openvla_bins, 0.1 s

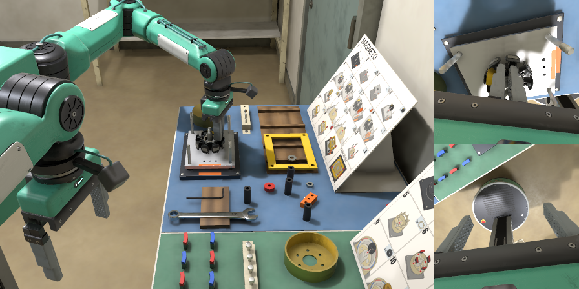R -192 130 607, 2 82 56, -31 54 -78, 110. L 5 -28 1220, 2 82 57, -37 54 -76, 7. Base. Camera 731, -2 -82 -57

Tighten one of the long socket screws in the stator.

128 128 128 128 128 128 255 127 128 128 129 154 146 39 128 128 128
